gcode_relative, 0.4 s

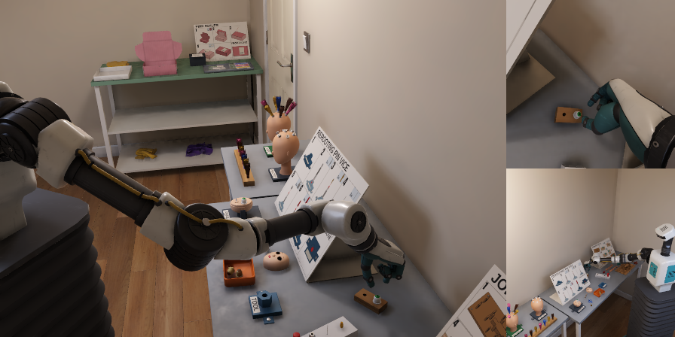R 395 -724 80, 0 0 -100, 71 -70 0, 13, tips 15 27 124, 15 66 125, 6 44 74, -10 41 65, -21 39 59. Base. Camera -492 -878 778, 80 42 -42, 45 -89 -4

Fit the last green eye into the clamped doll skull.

G91 G1 X-0.7 Y0.4 Z-12.2
